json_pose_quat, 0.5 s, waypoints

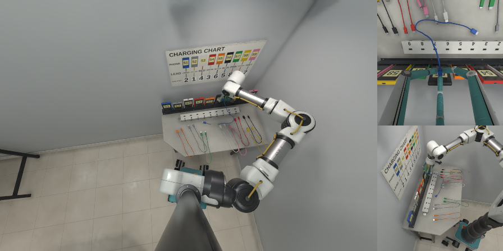R 647 -133 166, 17 6 -98, 16 98 8, 13, tips 0 -12 199, 11 6 199, -12 7 198. Base. Camera 37 4 1090, 35 7 -93, 20 -98 0
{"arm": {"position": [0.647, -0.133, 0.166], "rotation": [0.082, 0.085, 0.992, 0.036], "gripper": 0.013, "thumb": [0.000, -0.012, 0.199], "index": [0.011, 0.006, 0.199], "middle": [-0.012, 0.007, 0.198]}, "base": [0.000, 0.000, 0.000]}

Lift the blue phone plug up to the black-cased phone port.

{"arm": {"position": [0.659, -0.128, 0.165], "rotation": [0.078, 0.085, 0.993, 0.035], "gripper": 0.000, "thumb": [0.000, -0.009, 0.198], "index": [0.007, 0.001, 0.197], "middle": [-0.013, 0.007, 0.199]}}
